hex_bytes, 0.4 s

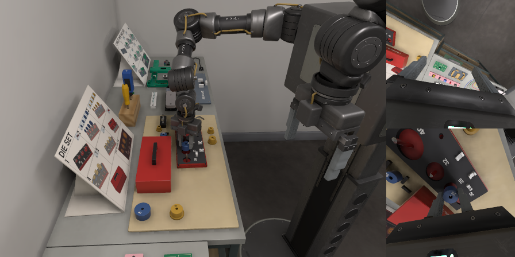R -16 687 832, 0 100 0, 93 0 -38, 34. L 230 334 387, 0 100 0, 32 0 -95, 110. Base. Camera 755, 1 59 81, 100 -2 0

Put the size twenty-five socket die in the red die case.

8008008FE800800800C69800800800800800800000800800800
